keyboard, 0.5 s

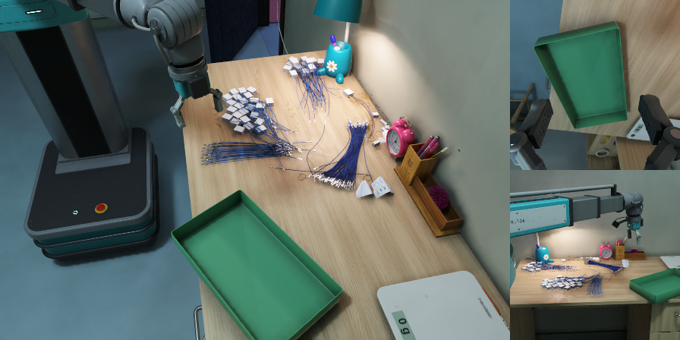R -111 478 579, 10 99 -6, 86 -5 51, 70. Camera 765, -1 74 68, 100 1 0

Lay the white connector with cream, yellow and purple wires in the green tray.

> d61 r8 w59 k12 q33 l6
